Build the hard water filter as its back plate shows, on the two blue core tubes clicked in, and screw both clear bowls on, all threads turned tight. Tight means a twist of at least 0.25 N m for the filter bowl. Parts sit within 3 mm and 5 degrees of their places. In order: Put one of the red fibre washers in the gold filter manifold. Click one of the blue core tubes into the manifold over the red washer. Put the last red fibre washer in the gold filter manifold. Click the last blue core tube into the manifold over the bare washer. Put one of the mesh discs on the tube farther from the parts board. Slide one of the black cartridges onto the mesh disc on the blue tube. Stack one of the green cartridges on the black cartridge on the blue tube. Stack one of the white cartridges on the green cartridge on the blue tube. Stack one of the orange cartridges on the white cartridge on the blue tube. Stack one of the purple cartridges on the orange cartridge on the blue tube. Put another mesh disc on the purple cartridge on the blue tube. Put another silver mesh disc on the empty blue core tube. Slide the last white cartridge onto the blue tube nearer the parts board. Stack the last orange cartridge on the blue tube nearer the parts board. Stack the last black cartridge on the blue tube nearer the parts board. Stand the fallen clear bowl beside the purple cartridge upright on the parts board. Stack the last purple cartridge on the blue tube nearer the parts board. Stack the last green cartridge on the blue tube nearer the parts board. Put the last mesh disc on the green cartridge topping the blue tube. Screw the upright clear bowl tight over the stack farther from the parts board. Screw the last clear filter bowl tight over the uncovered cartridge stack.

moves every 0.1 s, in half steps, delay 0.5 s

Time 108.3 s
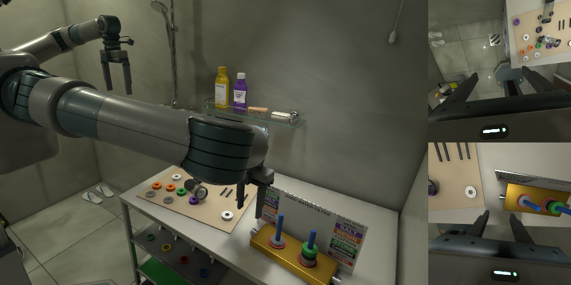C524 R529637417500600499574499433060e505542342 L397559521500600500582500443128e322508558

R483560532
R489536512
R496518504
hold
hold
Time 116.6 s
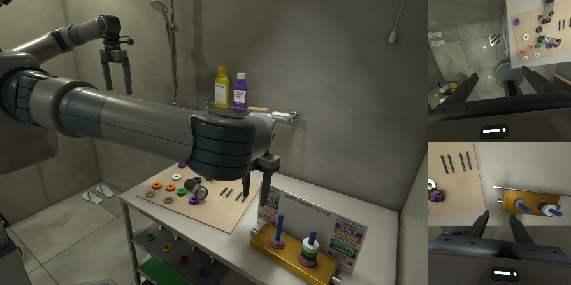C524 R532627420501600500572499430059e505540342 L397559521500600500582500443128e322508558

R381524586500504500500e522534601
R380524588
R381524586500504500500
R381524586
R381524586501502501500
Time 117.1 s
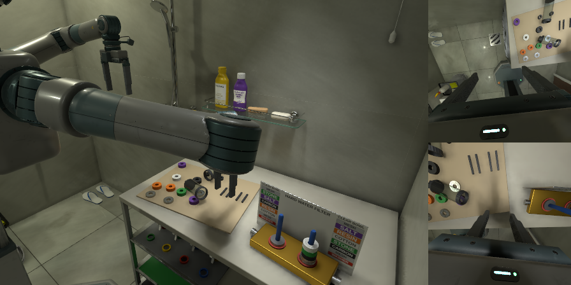C524 R510632437501600500570500429059e509545353 L397559521500600500582500443128e322508558

R381524586501502501500
R381524586501504501500
R380524588e476548639
R380524588500504500500
R381524586
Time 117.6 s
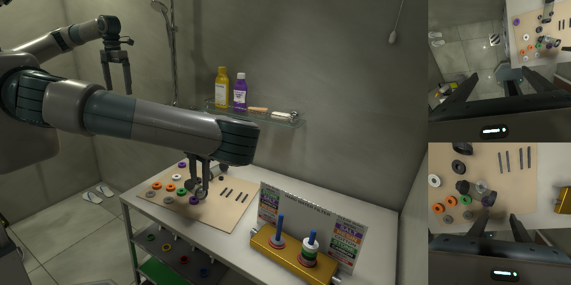C524 R486637454501600500568499427059e512553376 L397559521500600500582500443128e322508558

R381526586500504500500
R383528585
R393540579e439548615
R408552565501502501500e439546594
R438558544
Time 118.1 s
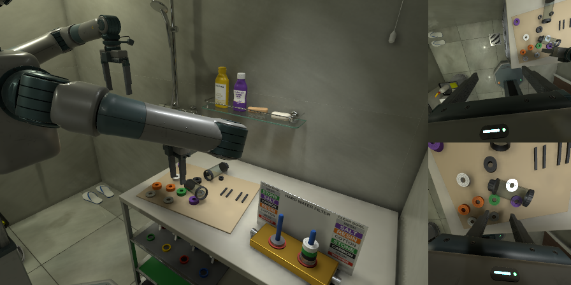C524 R460643474500600500566500425059e507566409 L397559521500600500582500443128e322508558

R463554525
R484536509
hold
R497506497501500499500
R499500499
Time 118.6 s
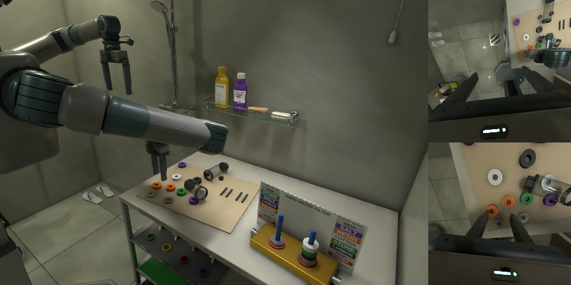C524 R440650490500600499565499424059e497574428 L397560521500600500582500443128e322508558

hold
hold
hold
hold
R502498496
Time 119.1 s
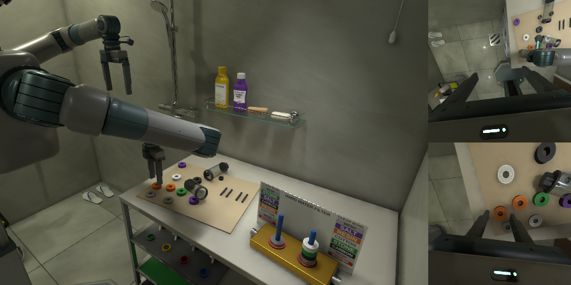C524 R435657493500600500565500424059e493579432 L397559521500600500582500443128e322507558

hold
hold
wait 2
R500516497
R503532495
R503542495
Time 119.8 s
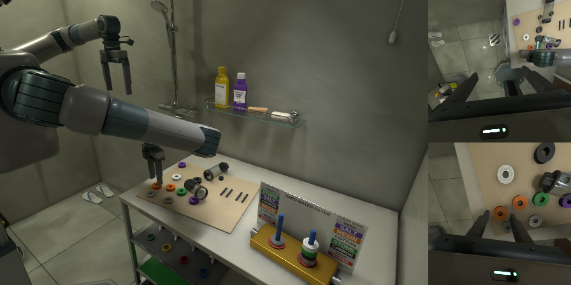C524 R436657493500600500565500424059e493579432 L397559521500600500582500443128e322508558

R502540496
R500528497
hold
hold
R499498499500500500478
R499498499
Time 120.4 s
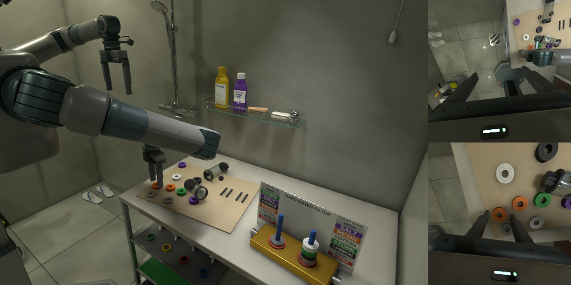C524 R436662492500600500565500424059e492582430 L397559521500600500582500443128e322508558

hold
hold
hold
R499498499500500500493
R499498499500500500504
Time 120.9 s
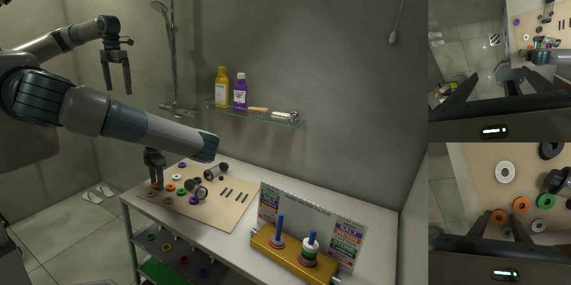C524 R436665492500600500565500424043e492583430 L397559521500600500582500443128e322507558

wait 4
R500472497
R505444493
R521412481e533448489
R542396466
R569402445500498500500
R591422428
R604446416499496501500
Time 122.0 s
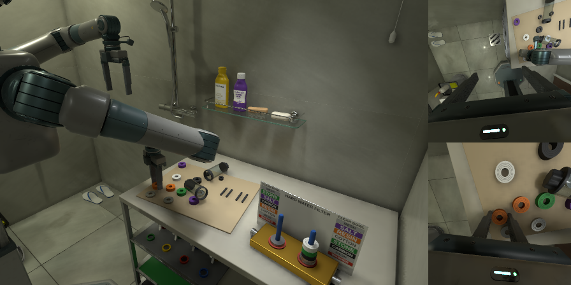C524 R436662492500600500565500424043e493581430 L397560521500600500582500443128e322508558

R613462410e553446373
R615470409500496500500e545446367
R616474408e535446368
R616474408
R617474409499496499500
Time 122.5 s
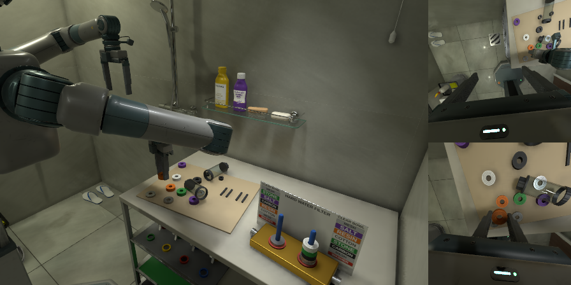C524 R451644481500600500566500425043e504569416 L397559521500600500582500443128e322508558

R616472411
R616474411499496499500
R615474409
R616474408500496500500
R616472408
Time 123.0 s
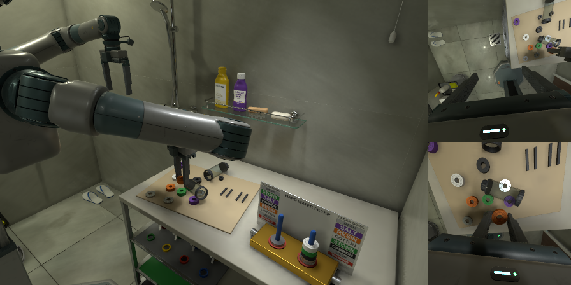C524 R475639463500600500568500426043e512558387 L397559521500600500582500443128e322508558

R617472409
R616472411499498499500
R615474409499496499500
R615474409
R615472409500496497500
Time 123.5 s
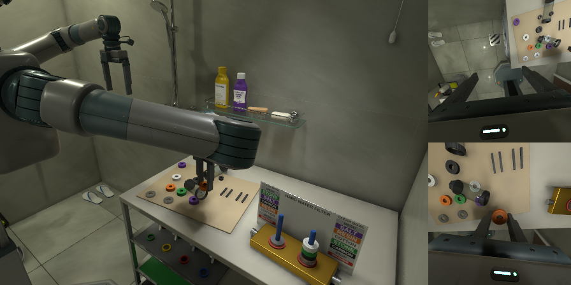C524 R499634444500600500570500428043e511549362 L397559521500600500582500443128e322508558

R615472409
R616472411500496497500
R616472411
R616472411500496500500
R615472409
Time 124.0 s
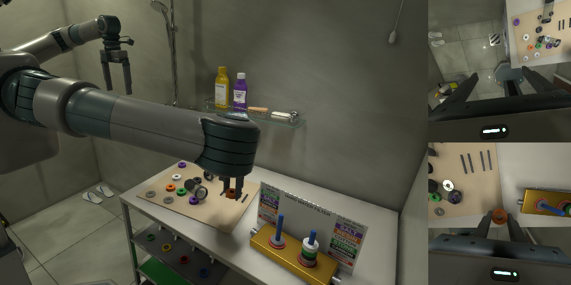C524 R521630428499600500571500430043e507543348 L397559521500600500582500443128e322508558

R616472408499496499500
R616472408
R613476410
R606490417500498497500e513504523
R591510428e519508534
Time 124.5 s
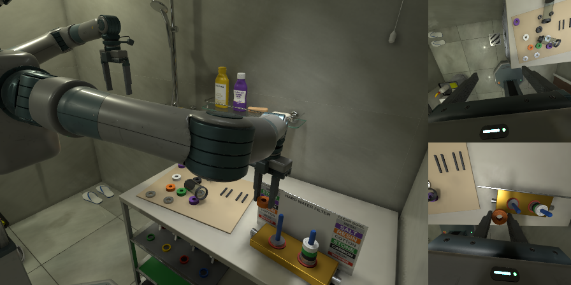C524 R548624408499600501573501432043e503538338 L397559521500600500582500443128e322508558

R564528449499498499500
R536538471
R513530488497498497500
R502516496
hold
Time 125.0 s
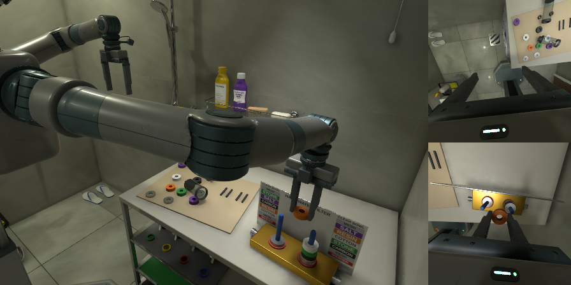C524 R569621392499600501574501433043e503538338 L397559521500600500582500443128e322508558

hold
R497498500
hold
hold
hold
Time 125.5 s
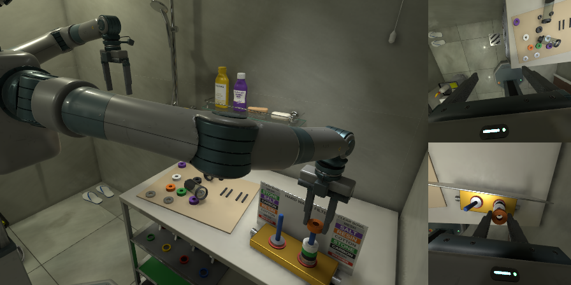C524 R576627387500600500575500434043e505540342 L397559521500600500582500443128e322508558

R494496500
hold
R494496500
hold
hold
R497512500
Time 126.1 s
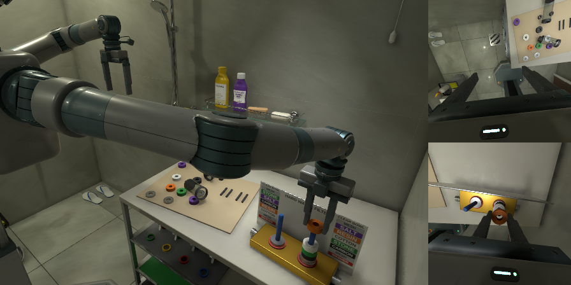C524 R576627387500600500575500434043e505540342 L397559521500600500582500443128e322508558

R497528500
R497550500
R497562500
R496564498
R496556498501500499512
R496536498
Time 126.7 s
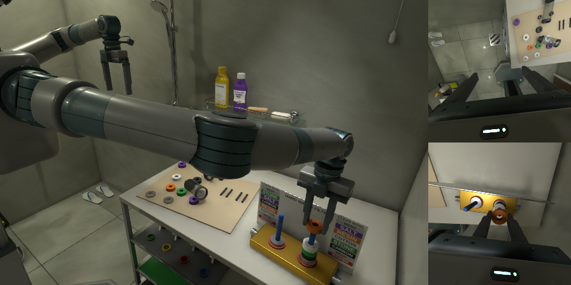C524 R576629387500600500575500434043e505541343 L397559521500600500582500443128e322508558

hold
hold
R497498500
hold
hold
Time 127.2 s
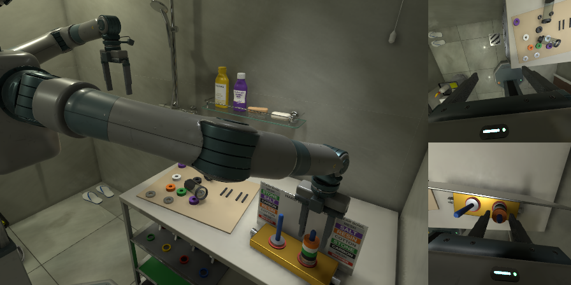C524 R576641387500600500575500434055e506544346 L397559521500600500582500443128e322508558

R497472500
R494442502
R484406512
R466390528500500500505
R442402552
R417430576
R400466592
